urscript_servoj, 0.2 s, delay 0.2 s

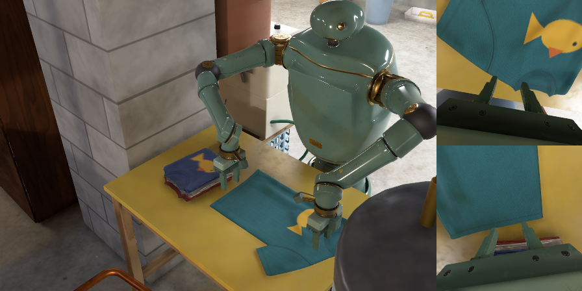R joints 101 19 -105 88 -119 89 -50, 532 -70 63, 0 -1 -100, 100 6 0, 50. L joints -50 138 30 101 122 -56 -30, 510 314 60, -1 0 -100, -100 -6 1, 50. Torso joints 217. Base. Camera 1352 867 1098, -52 -63 -58, -76 65 -3
servoj([1.7582, 0.3367, -1.8270, 1.5402, -2.0694, 1.5502, -0.8701]) # right
rq_move(138) # right
servoj([-0.8739, 2.4072, 0.5258, 1.7636, 2.1215, -0.9719, -0.5197]) # left
rq_move(140) # left
set_torso([0.217])
set_base([0.000, 0.000, 0.0000])

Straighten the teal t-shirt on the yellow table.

servoj([1.7504, 0.3250, -1.8289, 1.5036, -2.0686, 1.5398, -0.8891]) # right
servoj([-0.8948, 2.4163, 0.5375, 1.7293, 2.1289, -0.9701, -0.5378]) # left
